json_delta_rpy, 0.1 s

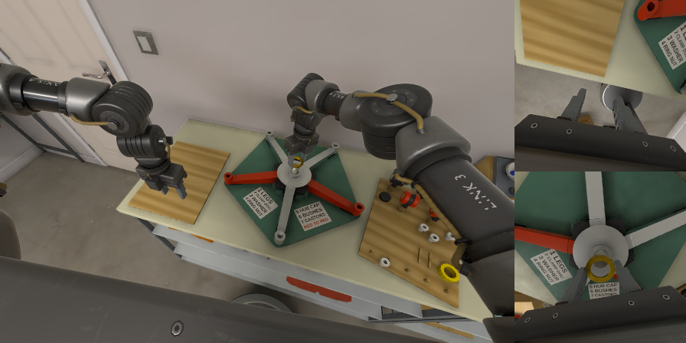R 640 -55 144, 0 0 -100, 60 -80 0, 49. L 400 312 202, 0 0 -100, -12 -99 0, 51. Base. Head 9 52. Camera 125 15 712, 61 10 -79, 16 -99 0

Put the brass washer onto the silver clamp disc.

{"right": {"position": {"x": -0.1, "y": 0.1, "z": -1.5}, "grip": 0.35}}
